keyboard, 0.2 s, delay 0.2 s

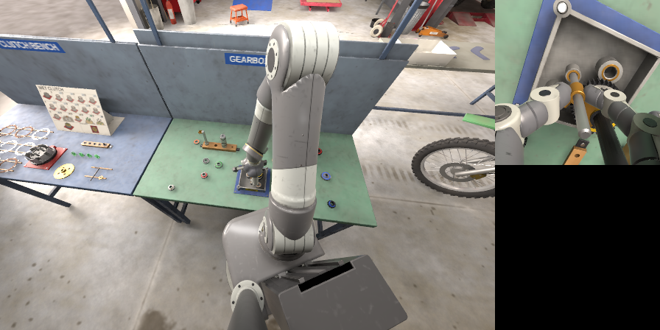R 26 799 431, -2 100 7, -23 -8 97, 9, tips 0 -18 175, 30 106 172, 0 15 178, -30 94 177. Base. Head -19 58. Camera 892, 0 84 54, 100 0 0

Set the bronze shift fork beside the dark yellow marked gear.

> r2 z5 thumb 0 -5 1 middle 0 6 1
